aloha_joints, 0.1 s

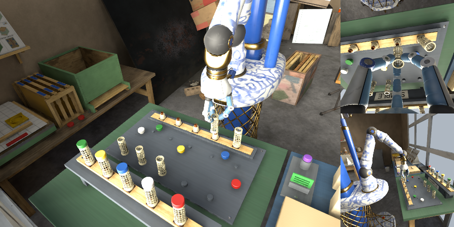R joints -50 20 -39 121 17 45 -52, 421 103 119, 0 0 -100, 62 79 0, 18, tips 0 -14 146, 16 9 146, -17 9 146. Torso joints 518. Base. Camera 946 337 566, -62 -50 -60, -57 82 -9
[-0.864, 0.351, -0.674, 2.110, 0.305, 0.779, -0.905, 0.13, 0.000, -0.014, 0.146, 0.016, 0.009, 0.146, -0.017, 0.009, 0.146, 0.518, 0.000, 0.000, 0.000]

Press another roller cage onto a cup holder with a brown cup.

[-0.870, 0.349, -0.674, 2.122, 0.302, 0.768, -0.900, 0.02, 0.000, 0.001, 0.138, -0.005, -0.002, 0.133, 0.004, -0.002, 0.134, 0.518, 0.000, 0.000, 0.000]
